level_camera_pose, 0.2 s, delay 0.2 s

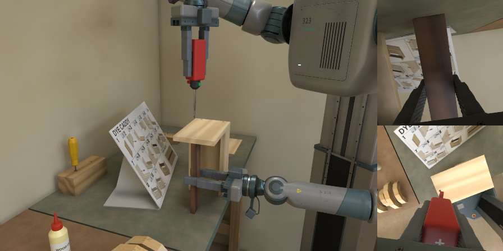R 17 91 792, 0 100 0, 77 0 63, 42. L 10 418 807, -94 0 35, -35 0 -94, 50. Base. Camera 538, 0 30 95, 100 0 0
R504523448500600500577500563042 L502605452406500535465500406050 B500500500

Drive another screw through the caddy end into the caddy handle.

R504522448500600500577500563031 L503604454406500535465500406039 B504504500
